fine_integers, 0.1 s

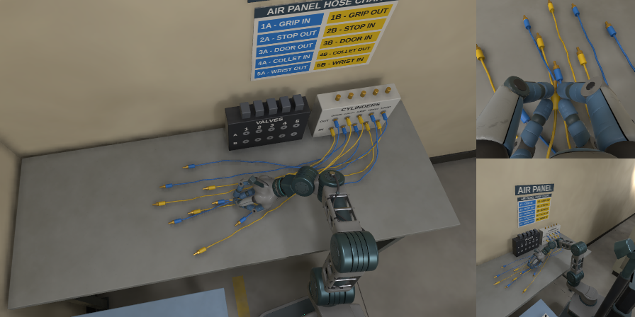R 585 173 65, 29 68 -67, 47 -71 -52, 15, tips 0 -16 157, 16 0 158, 0 18 158, -18 0 158. Base. Camera 176 332 1226, 43 -16 -89, -33 -94 1
58489,17306,6537,-23424,-4636,-5907,1485,0,-1594,15725,1575,0,15792,0,1791,15807,-1810,0,15820,0,0,0

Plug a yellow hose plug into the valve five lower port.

60614,11833,6920,-24320,-1473,-7104,2,0,-1555,15803,1586,0,15789,0,90,15007,-122,0,15023,12,-1,4
